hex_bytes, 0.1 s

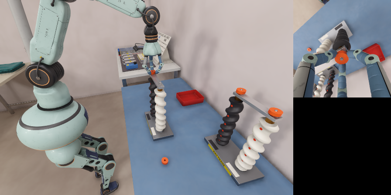R 14 281 670, 0 100 0, 78 1 62, 25, tips 0 -21 146, 17 11 147, -17 10 146. Base. Camera 619, -4 56 83, 100 7 0

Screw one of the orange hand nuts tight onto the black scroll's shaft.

7F97F97F67FD800A91ECF800800800800800800800800800800800800
